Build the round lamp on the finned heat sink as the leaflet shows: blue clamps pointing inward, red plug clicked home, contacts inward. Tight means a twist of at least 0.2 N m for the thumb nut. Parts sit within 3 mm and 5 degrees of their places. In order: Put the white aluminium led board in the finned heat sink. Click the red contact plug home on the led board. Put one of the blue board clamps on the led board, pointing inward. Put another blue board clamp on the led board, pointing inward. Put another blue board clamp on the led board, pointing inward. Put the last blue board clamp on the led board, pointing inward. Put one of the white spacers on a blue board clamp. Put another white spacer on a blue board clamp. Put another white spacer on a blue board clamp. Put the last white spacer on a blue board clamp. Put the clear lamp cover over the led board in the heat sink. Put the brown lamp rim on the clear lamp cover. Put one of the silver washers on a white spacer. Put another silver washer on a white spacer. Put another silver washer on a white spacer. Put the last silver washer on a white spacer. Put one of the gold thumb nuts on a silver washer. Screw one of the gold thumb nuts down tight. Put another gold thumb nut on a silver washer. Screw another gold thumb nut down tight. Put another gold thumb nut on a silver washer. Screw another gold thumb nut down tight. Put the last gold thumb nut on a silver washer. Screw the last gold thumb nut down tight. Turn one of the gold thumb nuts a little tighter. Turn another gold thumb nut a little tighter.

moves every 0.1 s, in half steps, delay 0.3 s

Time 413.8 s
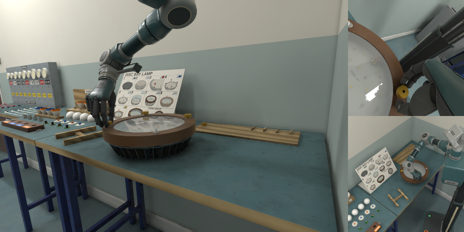C511 R443536412498600499504499400032t515523624i524570626m506570625r490540566l478540560e500455399

R496500498500392498500
R496498498500432498500
R498500498500476500500
Re498492504
R498500498
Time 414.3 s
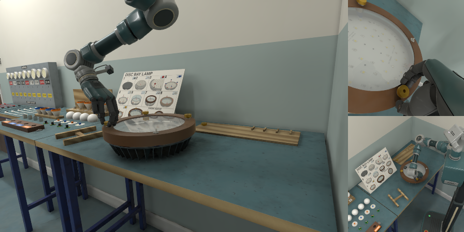C511 R443536412499600499584500445032t515523624i524570626m506570625r490540566l478540560e490452410

hold
hold
hold
Rt500505500i500494500m500495500
hold
Ri500494500m500494500
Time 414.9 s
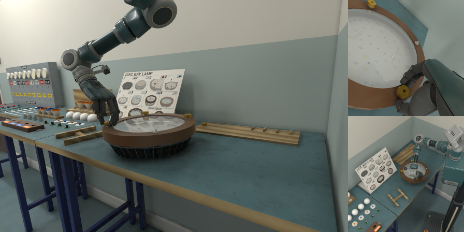C511 R443536412499600499584500445032t515523624i524570626m506570625r490540566l478540560e490451410

Rt500504500i500496500m500494500
R498500500t500504500i500499499m500494499
R498500500t500504500m500500499
Rt501503499i499496499m500497499
Rt501506498i499493499m500495498r500500498l501500498
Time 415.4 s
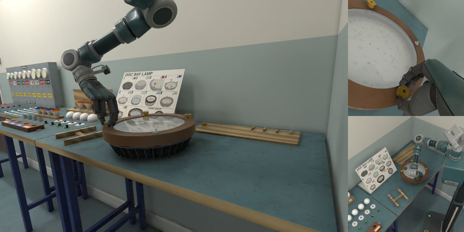C511 R444536412499600499583500445020t515529625i524565626m507564626r490540566l478540560e490451410

Rt501510496i499491498m499492497r500500497
Rt501510497l501500497
R496500500500502500500i499493498r500500497
R496500500500506500500t501508498i499495499m500495498r500500497l501500498
R496498500500514500500t501509498i498494499m500494498r500500497l500500498
R496498500500524500500t501510497r500500497l500500498
R498500500500548500500t501510498l500500498
